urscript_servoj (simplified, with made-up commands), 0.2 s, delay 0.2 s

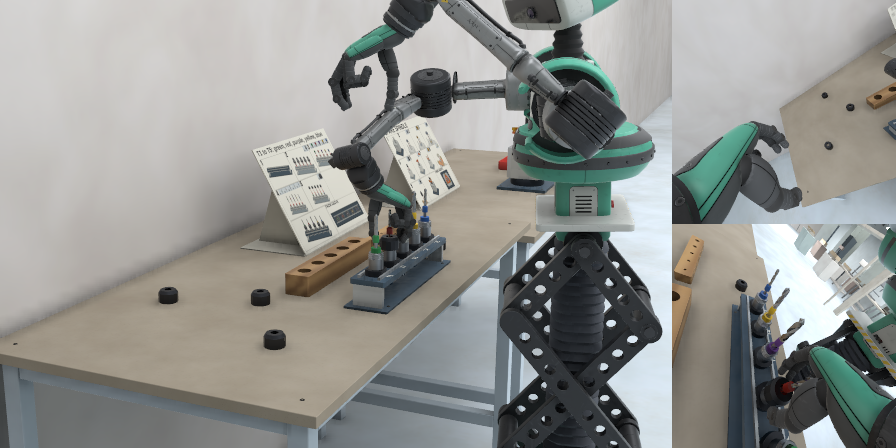R joints 92 3 -110 73 112 -104 -153, 383 -5 929, 0 0 -100, -75 -66 0, 48, tips 15 15 124, 24 78 125, 6 78 125, -10 40 66, -22 39 60. L joints 84 98 -41 112 100 -90 12, 361 427 1279, 0 0 -100, -100 9 0, 60, tips 15 -9 124, 24 -84 125, 7 -84 125, -10 -41 66, -22 -39 60. Torso joints 323. Base. Camera 87 2038 1473, 19 -95 -24, -98 -20 0
right: servoj([1.6015, 0.0455, -1.9120, 1.2757, 1.9551, -1.8109, -2.6620])
right: rq_move(127)
right: set_thumb([0.015, 0.015, 0.124])
right: set_index([0.024, 0.078, 0.125])
right: set_middle([0.006, 0.078, 0.125])
right: set_ring([-0.010, 0.040, 0.066])
right: set_little([-0.022, 0.039, 0.060])
left: servoj([1.4653, 1.7181, -0.7091, 1.9461, 1.7458, -1.5733, 0.2043])
left: rq_move(96)
left: set_thumb([0.015, -0.009, 0.124])
left: set_index([0.024, -0.084, 0.125])
left: set_middle([0.007, -0.084, 0.125])
left: set_ring([-0.010, -0.041, 0.066])
left: set_little([-0.022, -0.039, 0.060])
set_torso([0.323])
set_base([0.000, 0.000, 0.0000])

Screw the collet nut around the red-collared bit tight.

right: servoj([1.6043, 0.0461, -1.9135, 1.2779, 1.9540, -1.8099, -2.6576])
right: rq_move(154)
right: set_thumb([0.015, 0.020, 0.124])
right: set_index([0.023, 0.073, 0.125])
right: set_middle([0.006, 0.073, 0.125])
right: set_little([-0.021, 0.039, 0.060])
left: servoj([1.4655, 1.7168, -0.7084, 1.9462, 1.7448, -1.5741, 0.2053])
left: set_middle([0.007, -0.085, 0.125])
left: set_little([-0.021, -0.039, 0.060])
